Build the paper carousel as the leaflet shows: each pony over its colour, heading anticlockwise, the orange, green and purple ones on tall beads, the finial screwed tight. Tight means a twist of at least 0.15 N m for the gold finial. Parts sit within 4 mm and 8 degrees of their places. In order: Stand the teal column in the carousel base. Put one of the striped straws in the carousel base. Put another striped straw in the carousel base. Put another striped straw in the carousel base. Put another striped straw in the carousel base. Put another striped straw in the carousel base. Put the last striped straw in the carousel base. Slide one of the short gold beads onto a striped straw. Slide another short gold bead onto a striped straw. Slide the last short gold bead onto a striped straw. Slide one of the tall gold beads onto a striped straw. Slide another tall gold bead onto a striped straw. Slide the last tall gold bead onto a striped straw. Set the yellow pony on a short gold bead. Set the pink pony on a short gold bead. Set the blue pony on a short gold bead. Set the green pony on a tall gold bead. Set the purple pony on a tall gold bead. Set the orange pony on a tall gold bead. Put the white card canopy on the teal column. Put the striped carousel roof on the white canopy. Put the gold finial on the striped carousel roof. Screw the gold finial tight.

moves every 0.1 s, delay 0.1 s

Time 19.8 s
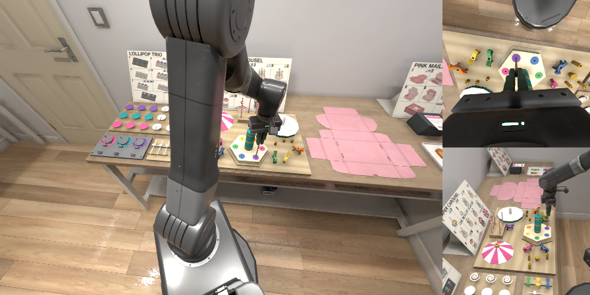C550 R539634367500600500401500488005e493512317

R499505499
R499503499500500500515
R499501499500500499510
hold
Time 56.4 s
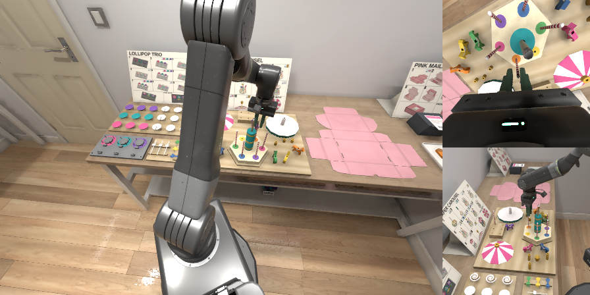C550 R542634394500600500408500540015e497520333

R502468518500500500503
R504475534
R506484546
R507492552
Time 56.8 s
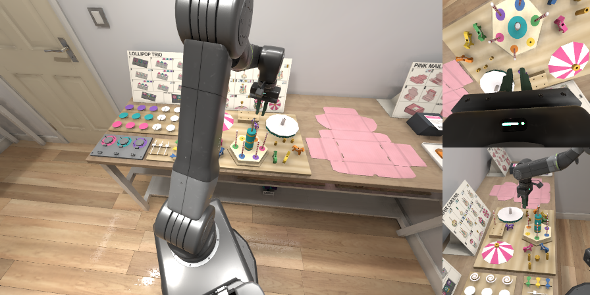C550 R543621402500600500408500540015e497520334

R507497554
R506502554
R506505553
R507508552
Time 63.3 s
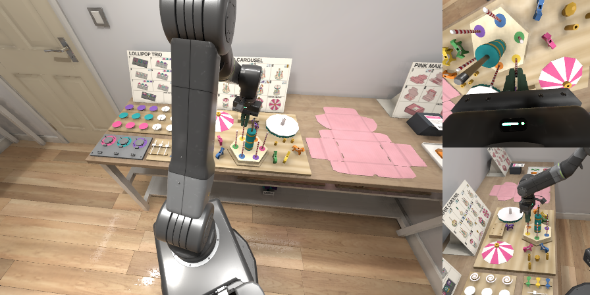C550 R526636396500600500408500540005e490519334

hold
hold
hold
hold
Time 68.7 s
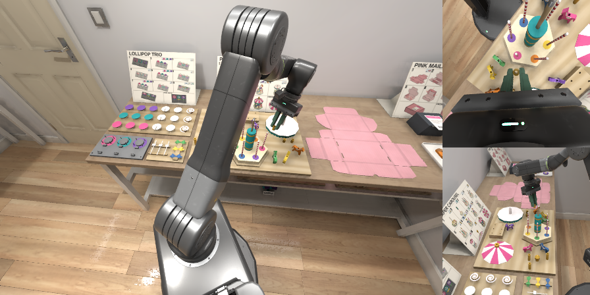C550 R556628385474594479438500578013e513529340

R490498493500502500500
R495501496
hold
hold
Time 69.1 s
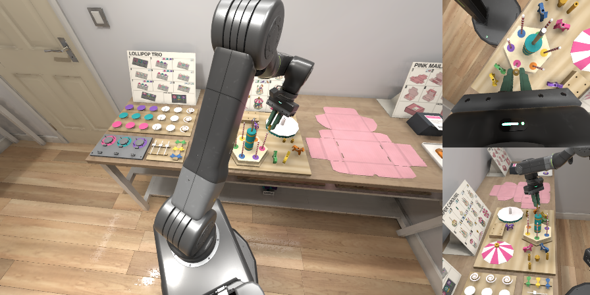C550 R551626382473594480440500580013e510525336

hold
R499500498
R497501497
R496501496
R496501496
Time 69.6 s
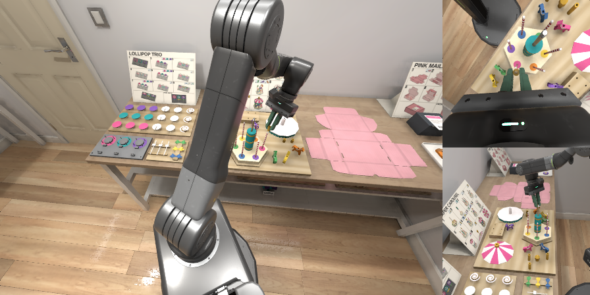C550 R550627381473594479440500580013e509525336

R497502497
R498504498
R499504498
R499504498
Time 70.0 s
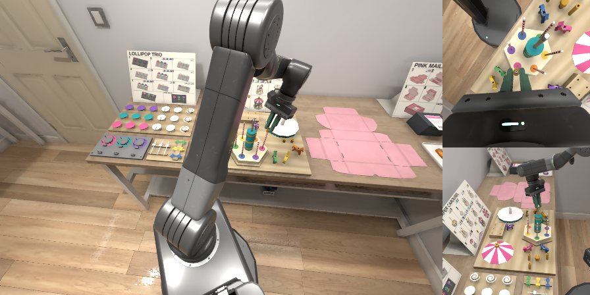C550 R549628380473594480440500580013e509525335

R499504499
R499505499
R499504499
hold
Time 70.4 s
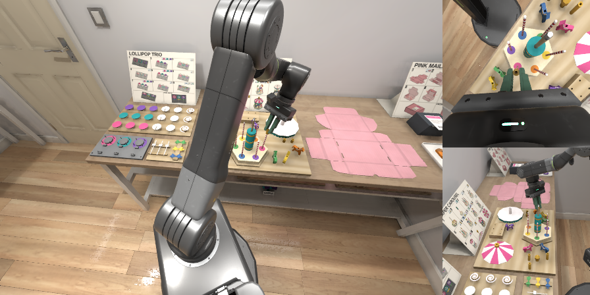C550 R549630380473594480440500580013e509525336

hold
hold
R499508500
R499518500
R499526499
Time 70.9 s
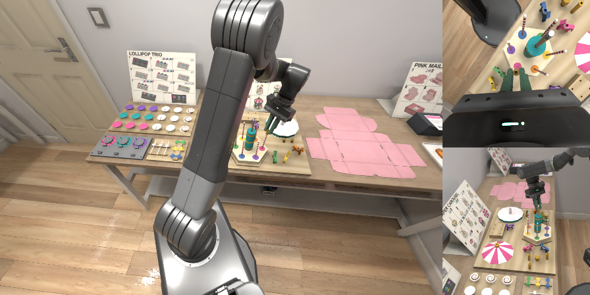C550 R549632380473594480440500580013e510526337

R498529499
R498531499
R498531499
R498528499
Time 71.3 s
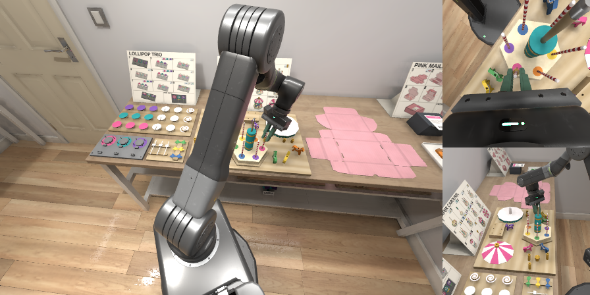C550 R549644380472594479440500580013e513530342

R499523499
R499516499
R499510499501500500514
R499504499501500500510
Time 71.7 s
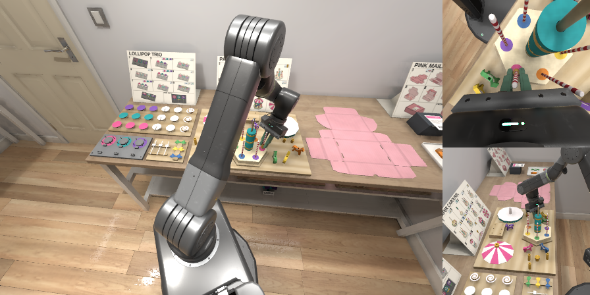C550 R548655380473594479440500580013e516535346

hold
hold
hold
hold
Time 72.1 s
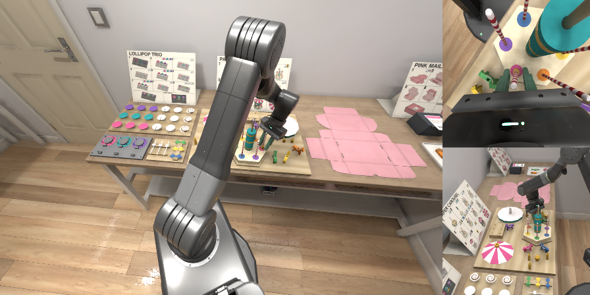C550 R548656380472594480440499580026e516535346

hold
hold
R499488499
R499474499
R499459499
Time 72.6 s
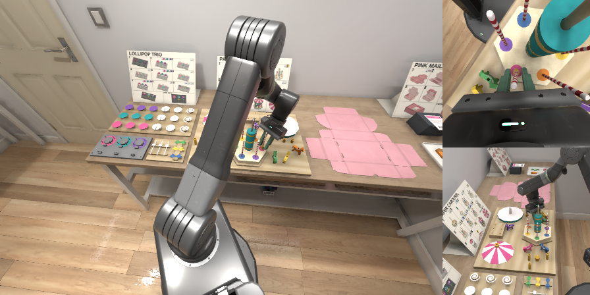C550 R548654379472594480440499580023e515534345

R500451500500500500504
R501452500500498500500
R504459502499495500500
R513474507499491500500
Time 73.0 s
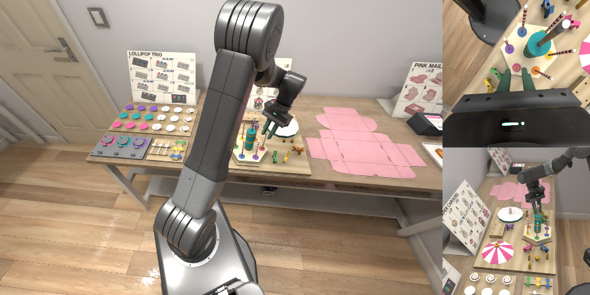C550 R549635380473594480439499580023e510526338

R523491512500487500500
R533510517500481500500
R539522520500474500500
R540529521500471500500
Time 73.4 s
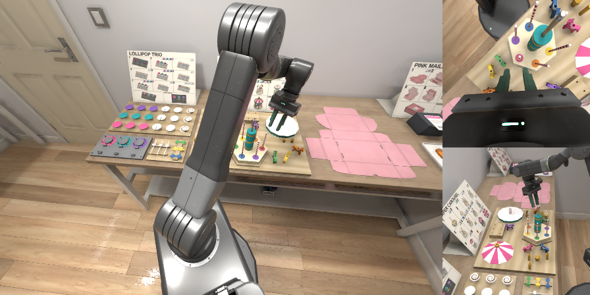C550 R558630385478594475425500566027e514531342

R539532520500471499500
R535536518500473499500
R530539516500477499500
R520534510500484499500
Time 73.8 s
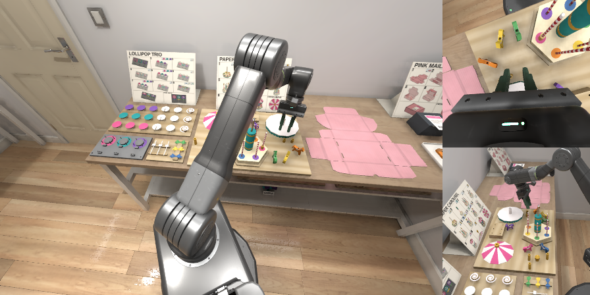C550 R575644393489594467405500530027e522546354

R510525504500491499500
R503513501
hold
R500500499501500500500
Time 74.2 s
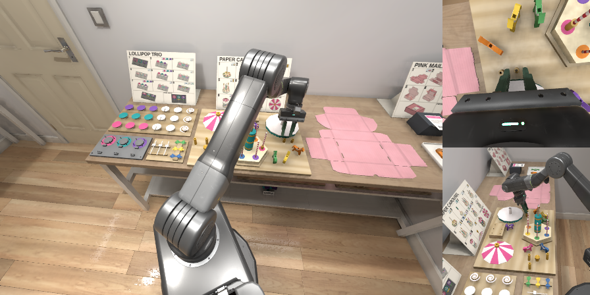C550 R580655396495594466401500514027e526555359

hold
R500501499
R499509499
R499517499
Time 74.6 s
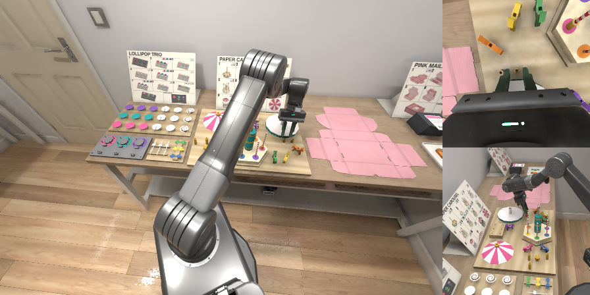C550 R581656397495594466401500514027e526555359

R499518499
R500513499
R500507499
hold
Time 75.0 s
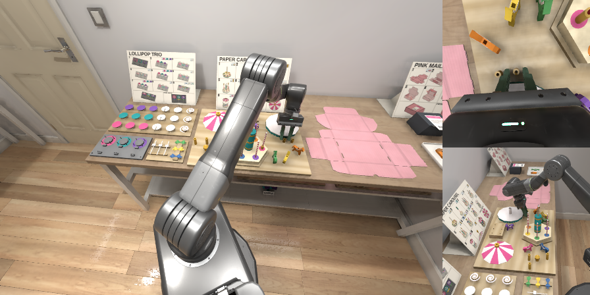C550 R580663397495594466401500514027e527559361

hold
R499499499500500500483
hold
hold
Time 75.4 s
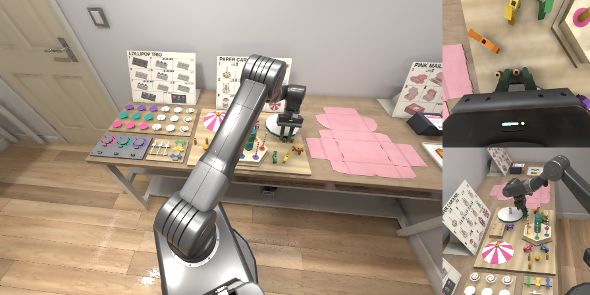C550 R581663397495594466401500514027e527559361

hold
R500497499
R500488499
R500476499501500500497
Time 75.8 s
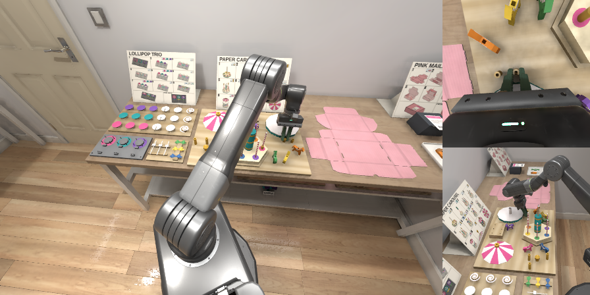C550 R581663397495594466401500514012e527559361

R499463499
R499455498500500500500
R497452499
R492455499
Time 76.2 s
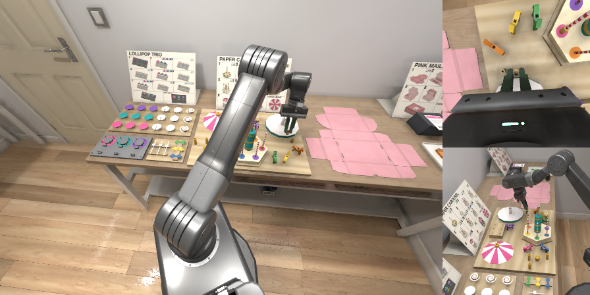C550 R580646397495594467401500514012e525552358

R480461500
R467467500
R457473500
R453479500
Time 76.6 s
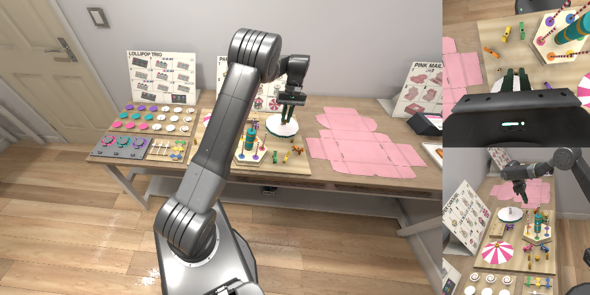C550 R570631397495594467401500514012e517542353

R451484501
R450487501
R449489501
R449491500
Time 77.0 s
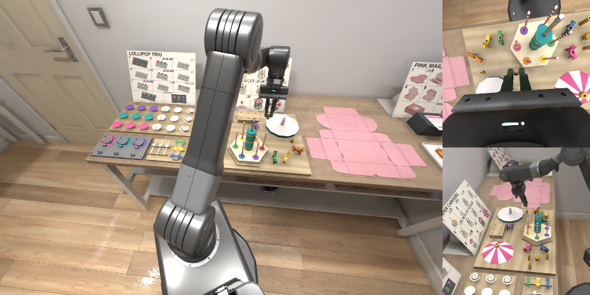C550 R549624398496594467401500514012e505532349

R451495500
R455500500
R468506500
R481510500
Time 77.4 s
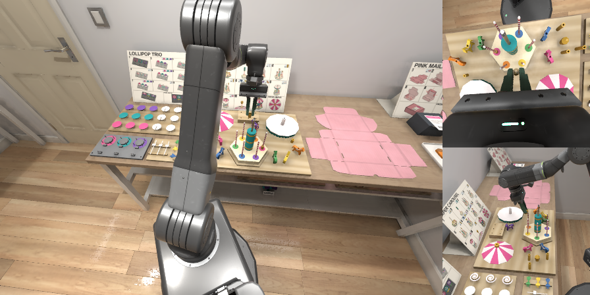C550 R529624399496594466401500514012e495527345

R492507499
R498502499
hold
hold
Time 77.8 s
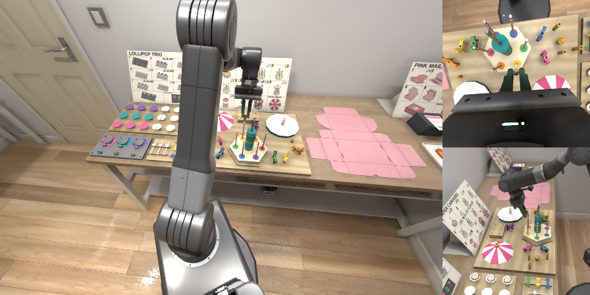C550 R526626399495594466401500514012e493527346

hold
R499499497
R499500495
R499500494
R499501494
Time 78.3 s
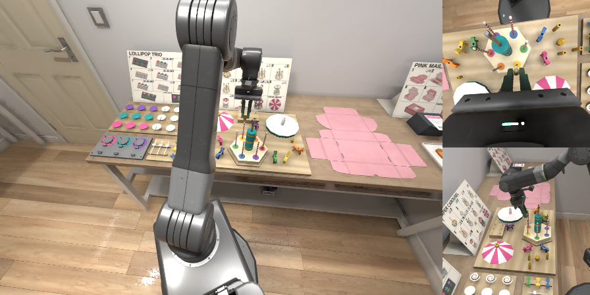C550 R526626398495594466401500514012e493526346

R499501494
R499502495
R499503496
R499504497
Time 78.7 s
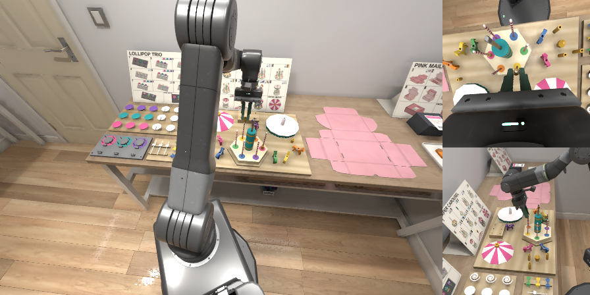C550 R526627396495594467401500514012e492526345

R499504498
R499504499
R499504499
R500503499
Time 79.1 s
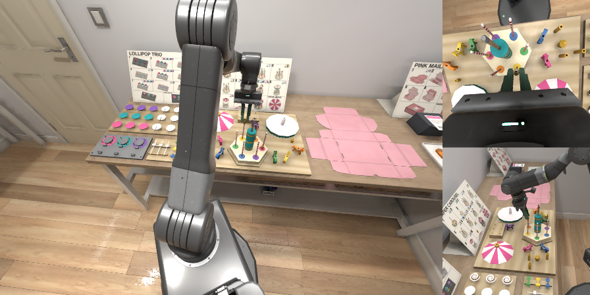C550 R526630396495594466401500514012e492526345

R500501499
hold
hold
R499508499
R499518499
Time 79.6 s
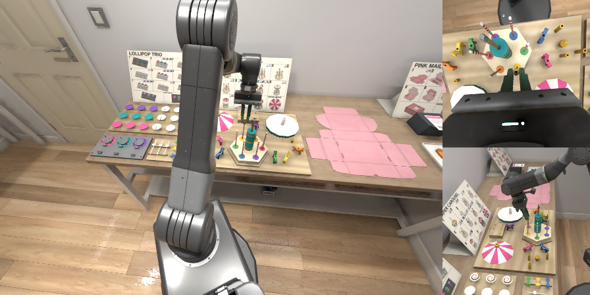C550 R526630396495594466401500514012e493527346

R500526499
R500530499
R499531499
R499530499
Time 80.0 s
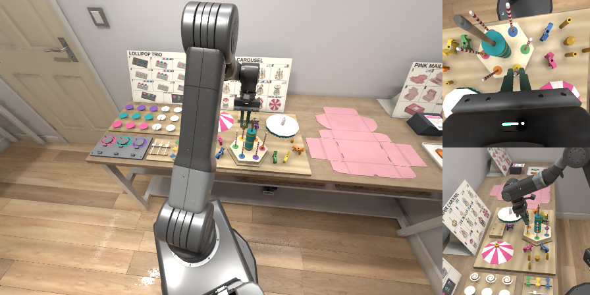C550 R526641396495594466401500514012e494530350

R500527498
R500523498
R500516499
R499510500500500500510
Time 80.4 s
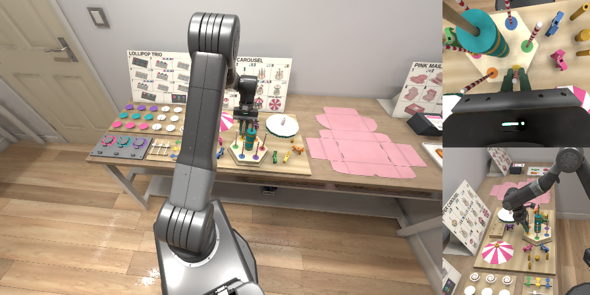C550 R526653396495594466401500514012e495535356

R499504499
hold
R500499499
hold
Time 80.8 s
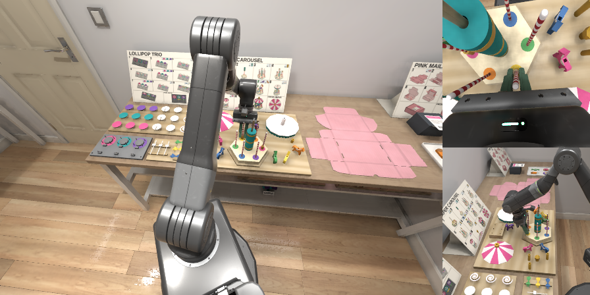C550 R526656396495594466401500514012e496537357

hold
hold
hold
hold
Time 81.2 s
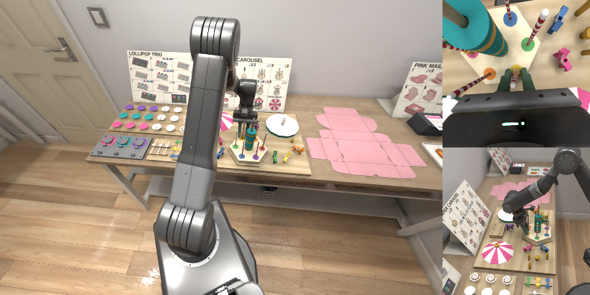C550 R526656396495594466401500514022e496537357

hold
R499487499
R499473499
R500459498
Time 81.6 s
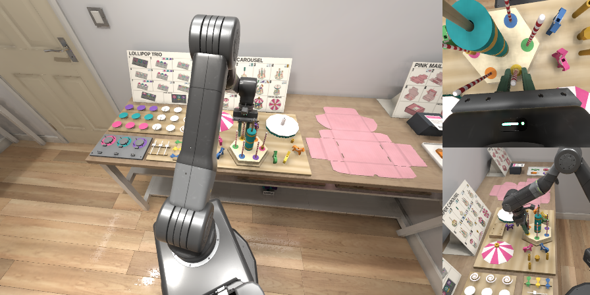C550 R526652396495594466401500514022e496536356

R500451498
R501453500
R504463504
R514479512500500500500
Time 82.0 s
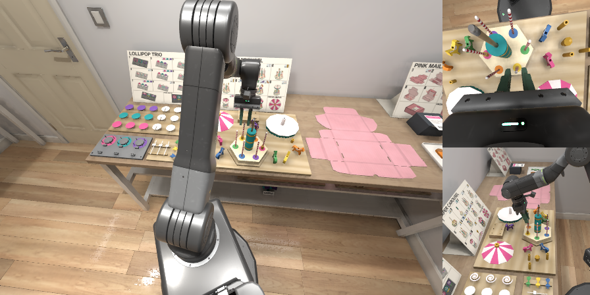C550 R526633397495594466401500514022e493528348

R524493521500500500504
R535504526
R542509526
R548509520
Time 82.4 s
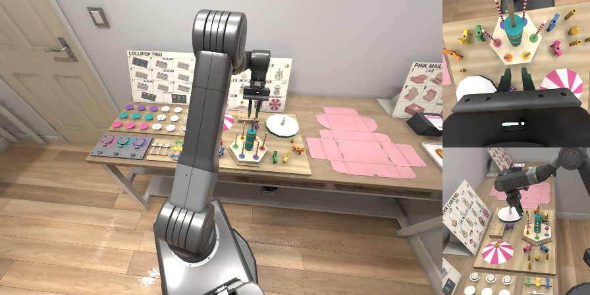C550 R539631406495594466401500514025e498533353

R551506512
R554502504
R554501498
R553504492
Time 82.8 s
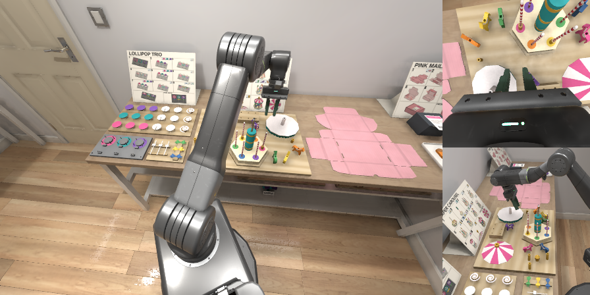C550 R561634410495594466401500515026e511546360

R551508485
R547514477
R541520472
R531529474
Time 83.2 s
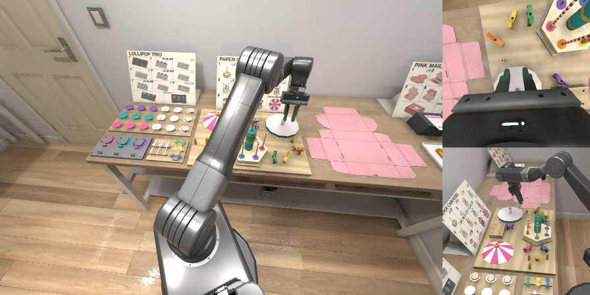C550 R582639403494594466401499515026e523554360

R522536479
R512535487
R504526494
R500513499
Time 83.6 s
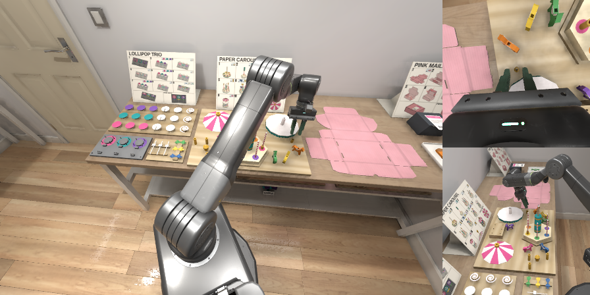C550 R591653396495594466401500514026e531559359

hold
R499499499
hold
R499501499
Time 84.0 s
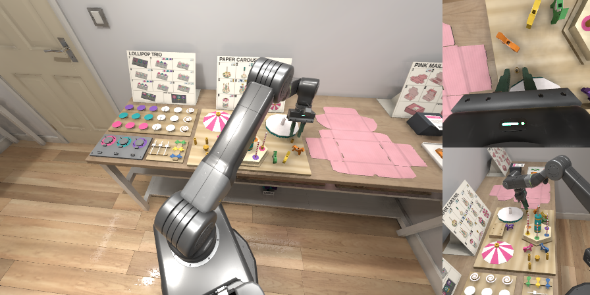C550 R591655396495594466401500514026e532560359

R500509499
R499517499
R499518499
R499514499500500500484
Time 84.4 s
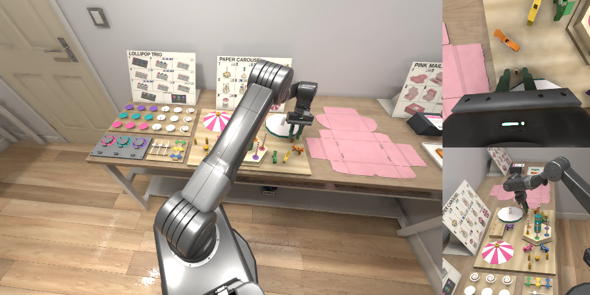C550 R591660396495594466401500514026e532562360

R500507499
R500502499
hold
R499497499
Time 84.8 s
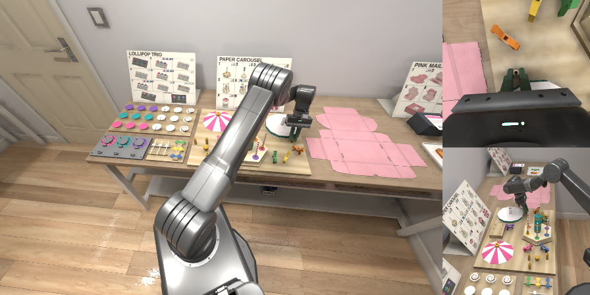C550 R591663396495594466401500514012e533565361

R499487499501498499500
R499474498501495499497
R499459496500490500500
R498450493499484500500
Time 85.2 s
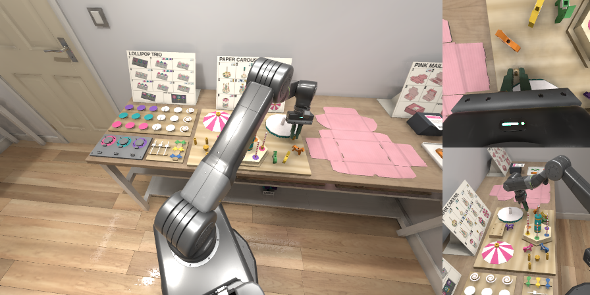C550 R590656395497594467400500509012e531561359

R495447488500479500500
R491448482500476500500
R487454474500474500500
R482461468500472500500
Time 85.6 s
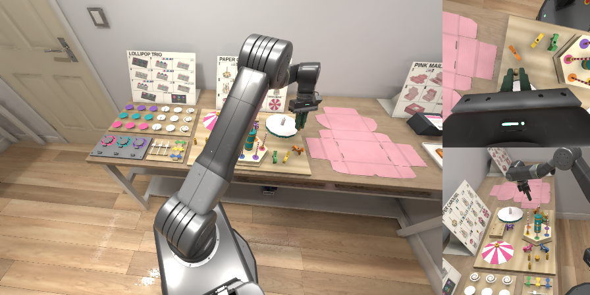C550 R588634390508594467403500477012e523544351

R475469465499470500500
R468475465499469500500
R462483468500468500500
R457488471500468500500
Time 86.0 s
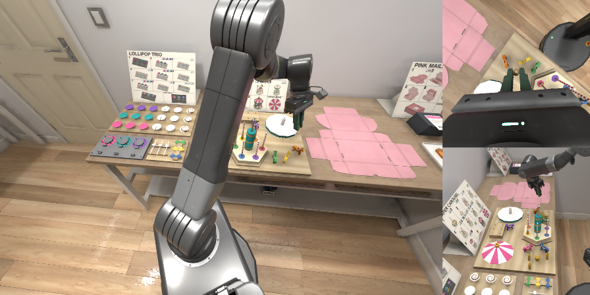C550 R576622375522594474423500436012e509525335

R453494476500469500500
R451497479500469500500
R449499483500470500500
R447500487500472500500
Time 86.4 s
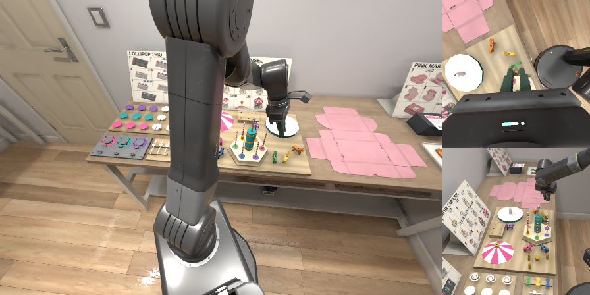C550 R556620366532594487461501408012e493512317

R446502493500474500500
R445503499500476500500
R446505506500479501500
R451508511500483501500
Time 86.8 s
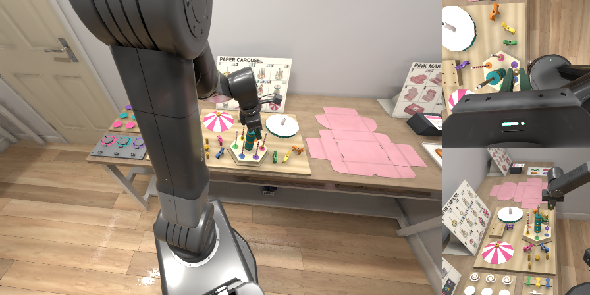C550 R533621364535594500498501400012e481507303

R465512510500490501500
R479514506500496501500
R490510503
hold
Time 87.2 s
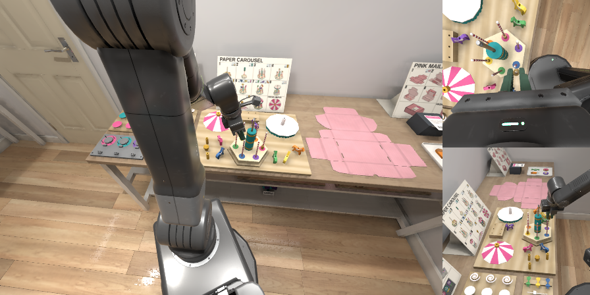C550 R520626368534594504512500401012e478507303

R500500500
hold
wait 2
R500500500
R500501501
